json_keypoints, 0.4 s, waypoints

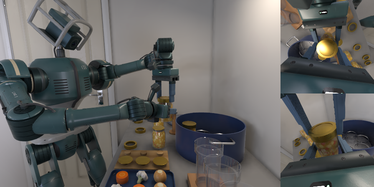R 512 185 205, -4 97 -24, 100 4 0, 65. L 512 179 258, 0 -1 -100, -96 28 0, 64. Base. Camera 853 -400 392, -62 76 -17, 78 63 -4
{"right": {"points": [516.5, 68.1, 233.5, 469.4, 183.0, 205.3, 554.6, 186.3, 205.2]}, "left": {"points": [512.4, 180.4, 377.7, 471.8, 191.4, 257.7, 552.7, 167.5, 257.8]}, "base": [0.0, 0.0, 0.000]}

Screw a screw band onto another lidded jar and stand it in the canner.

{"right": {"points": [516.4, 67.8, 233.6, 473.7, 182.9, 205.4, 550.0, 185.9, 205.4]}, "left": {"points": [512.0, 180.4, 377.6, 488.5, 209.9, 257.4, 534.4, 149.1, 257.7]}, "base": [0.0, -0.3, 0.000]}
